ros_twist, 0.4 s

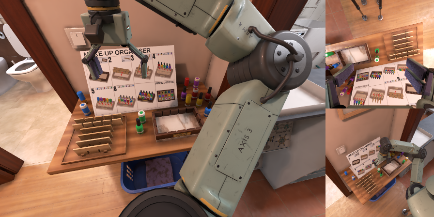R 563 123 286, 0 0 -100, 3 100 0, 120. Base. Camera 238 1 476, 72 1 -70, 1 -100 0

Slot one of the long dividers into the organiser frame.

twist: {linear: {x: 0.027, y: 0.102, z: -0.100}, angular: {x: -0.01, y: 0.01, z: -0.69}}
gripper: {position: 0.069}
cmd_vel: {linear: {x: 0.001, y: 0.000}, angular: {z: 0.000}}
